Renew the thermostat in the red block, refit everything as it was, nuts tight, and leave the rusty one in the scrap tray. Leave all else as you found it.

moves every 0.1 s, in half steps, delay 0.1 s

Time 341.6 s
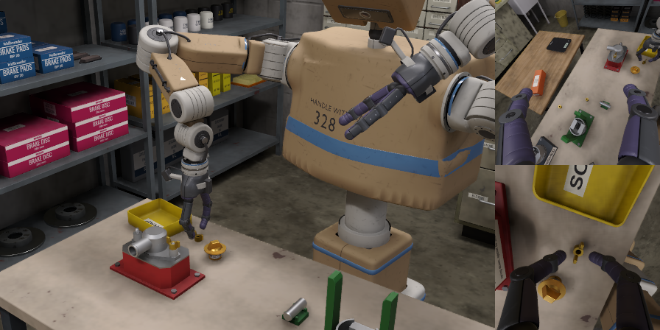C524 R471673555501600501547499588032t500476646i500524647e448576595 L539578467422562495510520597126t500575646i500426647e638557450

R486428438499494501500
R480430415500492500500e527454445
R477432401500492500500e537456429
R474440393499492501500
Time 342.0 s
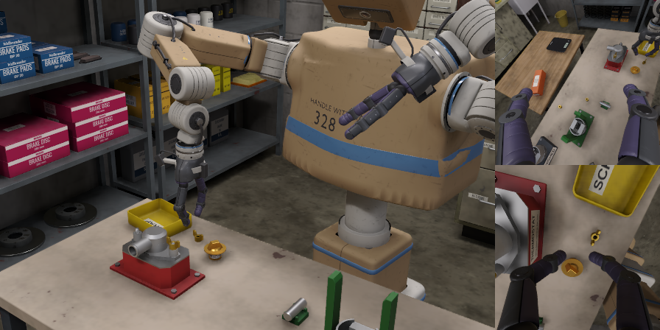C524 R468659544500600501544499590032t500476646i500524647e452567589 L539578467422562495510520597126t500575646i500426647e638557450

R477452395499492501500
R479466408497492500500
R482482425497494500500
R487502453
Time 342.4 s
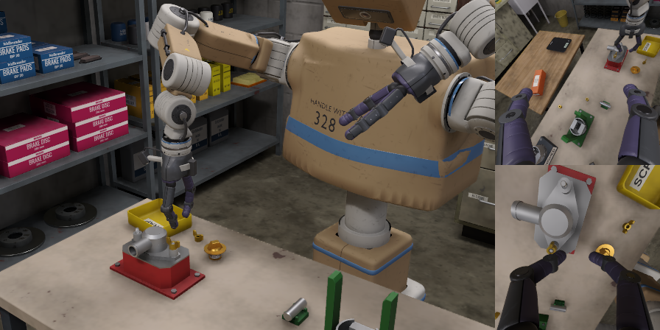C524 R464649522500600501539499592032t500476646i500524647e461562573 L539578466422562495510520597126t500575646i500426647e638557450

R493512476
R496512493
hold
hold
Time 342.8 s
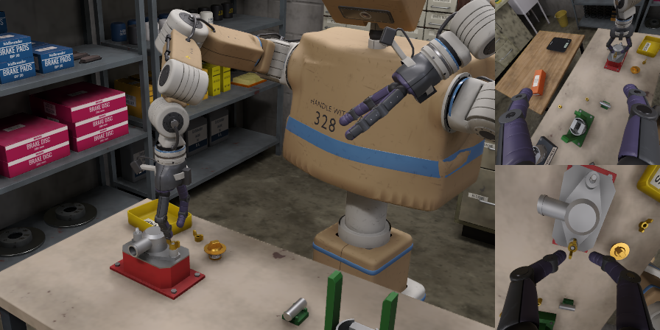C524 R463651515501600500537500593032t500476646i500524647e465564567 L539578466422562495510520597126t500575646i500426647e638557450

hold
hold
hold
R500498506
hold
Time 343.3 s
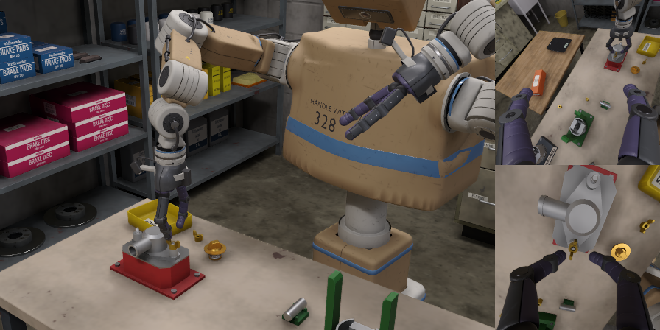C524 R463651515500600500537500593032t500476646i500524647e465564567 L540578466422562495510520597126t500575646i500426647e638557450

hold
hold
R501516504500498500500
R504532504
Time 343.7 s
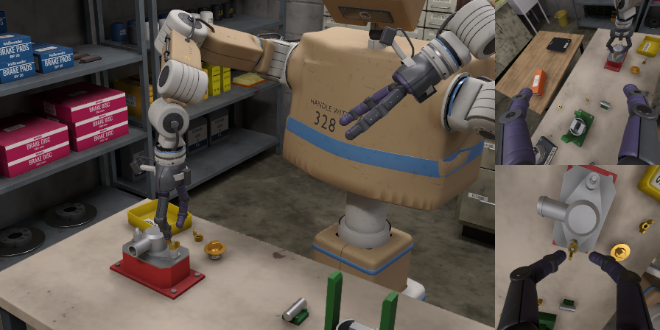C524 R463651515500600500537500593032t500476646i500524647e465564567 L539578466422562495510520597126t500575646i500426647e638557450

R510528504
R517512503
R521500507
R521498510
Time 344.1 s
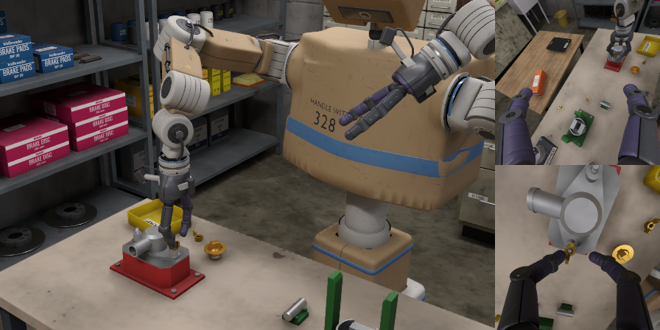C524 R465656515500600500537500593032t500475646i500524647e464567567 L539578466422562495510520597126t500575646i500426647e638557450

R520496517
R517496523
R510496533t500502499
R499494538
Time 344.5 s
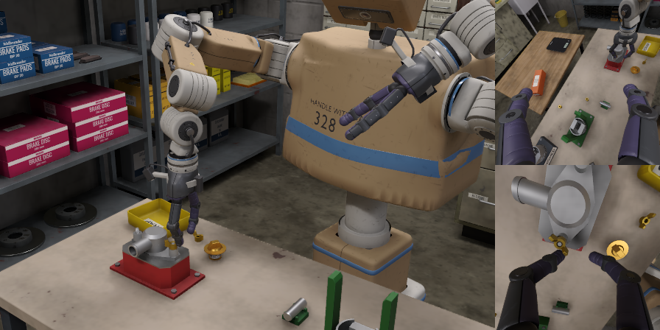C524 R468656518500600500537500593034t500474647i500524647e463567569 L540578466422562495510520597126t500575646i500426647e638557450

R482494535500502500500t500503499
R466496523
R459496501500502500500
R462496482500502500500
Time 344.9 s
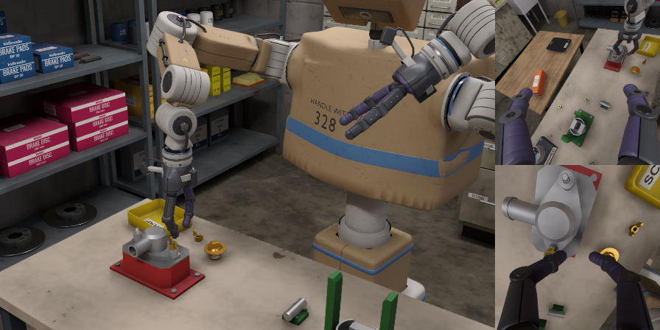C524 R464655524500600500537500593031t500477646i500524647e459566574 L539578467422562495510520597126t500575646i500426647e638557450

R480498466500504500500
R501498459
R523498466t500498501
R538498482499502501500t500497501
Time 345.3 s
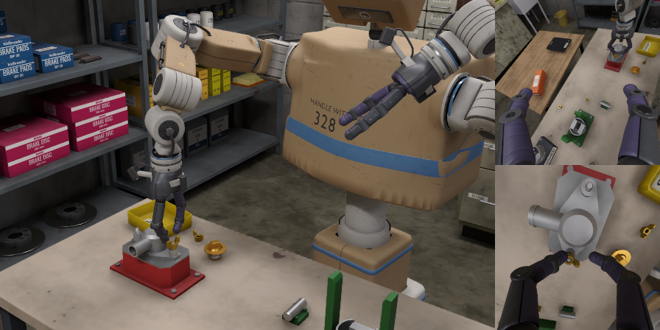C524 R461655516500600500539500592030t500478645i500524647e463567569 L539578466422562495510520597126t500575646i500426647e638557450

R544496504t500497501
R540496523500502500500t500498500
R523498540500504500500
R503498545
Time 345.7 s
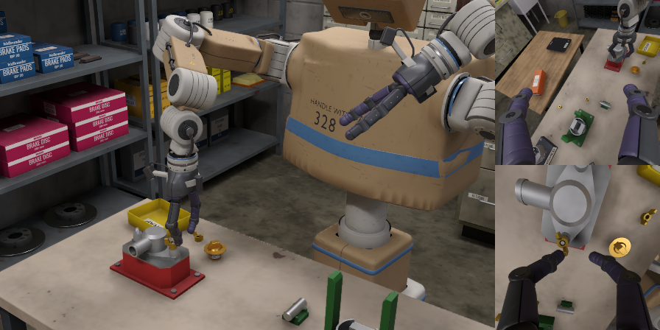C524 R469655517500600500541500591035t500473646i500524647e464567568 L540578466422562495510520597126t500575646i500426647e638557450

R479498541e482494530
R465498527501502499500t500503500e490494518
R459496504t500503500
R462496482500504500500
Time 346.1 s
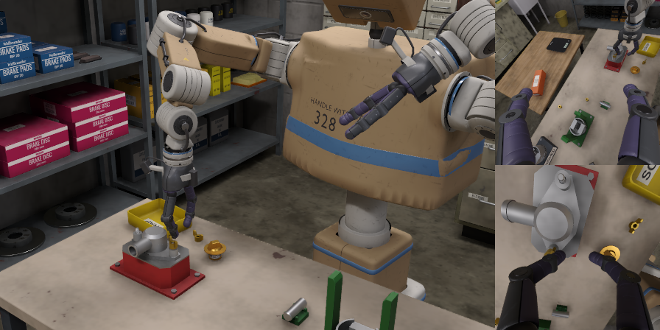C524 R464655524500600500542500591032t500476646i500524647e459566574 L539578467422562495510520597126t500575646i500426647e638556450

R479496465
R500498460
R523498466499502501500t500498500
R538498479
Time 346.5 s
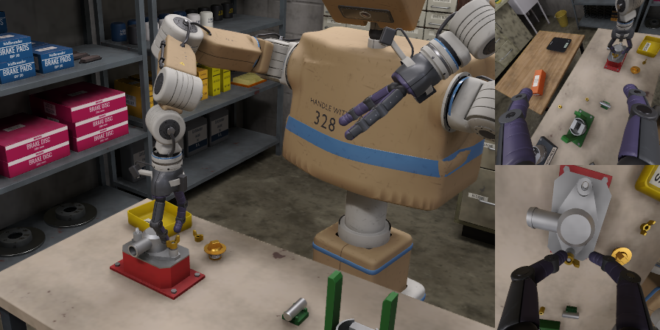C524 R461655516500600500544500590030t500478646i500524647e463567569 L539578466422562495510520597126t500575646i500426647e638557450

R544496501500502500500t500497500
R540496523500502500500
R523498540499504499500
R503498545
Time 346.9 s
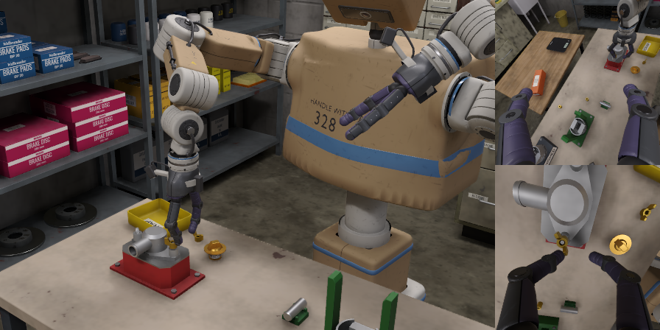C524 R469655517499600500545500589035t500473646i500524647e464567567 L540578466422562495510520597126t500575646i500426647e638557450

R480498540t500503500
R465498527500502500500
R459498504t500503500
R462496484500504500500
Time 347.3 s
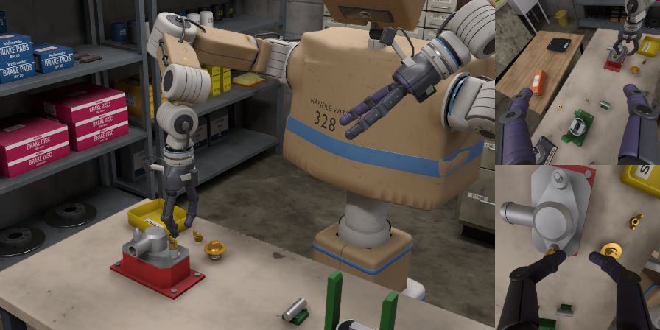C524 R464655523500600499547501588031t500476646i500524647e459567574 L540578466422562495510520597126t500575646i500426647e638557450

R480496466
R499498459500502500500t500498500
R521498465501502501500
R538498479t500497500
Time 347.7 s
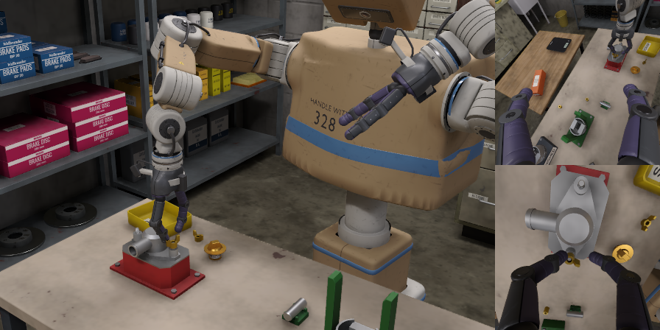C524 R461655516500600500548500588030t500478646i500524647e462568569 L539578466422562495510520597126t500575646i500426647e638557450

R542496500499502501500
R538496521e494486514
R523496540499504499500e487480527
R506498548t500501500e482486533
